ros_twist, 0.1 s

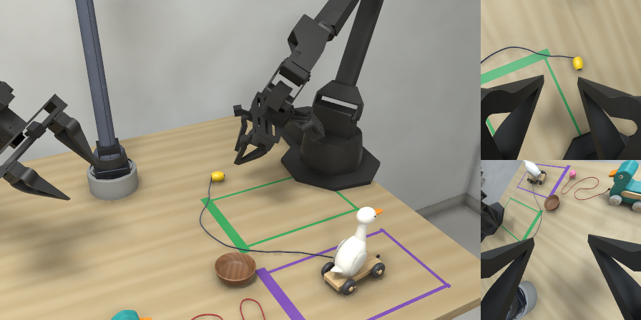R 244 -60 186, 27 63 -72, 67 -66 -33, 66. L 107 243 94, -24 -41 -88, -94 33 10, 41. Camera 916 -28 594, -81 27 -52, 32 95 0

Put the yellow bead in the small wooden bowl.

right_twist: {linear: {x: 0.000, y: 0.000, z: 0.000}, angular: {x: 0.00, y: 0.00, z: 0.00}}
right_gripper: {position: 0.066}
left_twist: {linear: {x: -0.124, y: -0.047, z: -0.098}, angular: {x: 0.00, y: 0.02, z: -0.22}}
left_gripper: {position: 0.041}
